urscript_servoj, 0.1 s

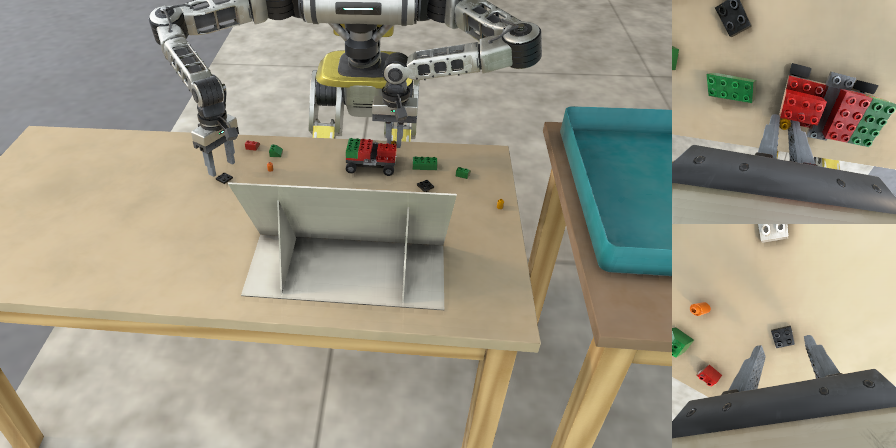R joints 80 66 -93 104 -97 79 -20, 420 -324 46, 0 0 -100, 86 -52 0, 56. L joints 90 38 -106 130 -100 78 92, 298 109 57, 0 0 -100, -3 -100 0, 14. Torso joints 302. Base. Camera 1659 146 948, -75 -11 -65, -12 99 -3
servoj([1.3923, 1.1501, -1.6183, 1.8144, -1.6955, 1.3840, -0.3517]) # right
rq_move(126) # right
servoj([1.5720, 0.6632, -1.8538, 2.2766, -1.7532, 1.3591, 1.6020]) # left
rq_move(222) # left
set_torso([0.302])
set_base([0.000, 0.000, 0.0000])

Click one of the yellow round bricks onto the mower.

servoj([1.3932, 1.1490, -1.6178, 1.8132, -1.6944, 1.3858, -0.3521]) # right
servoj([1.5676, 0.6627, -1.8589, 2.2720, -1.7565, 1.3576, 1.5992]) # left
rq_move(254) # left
set_base([0.000, 0.000, 0.0002])
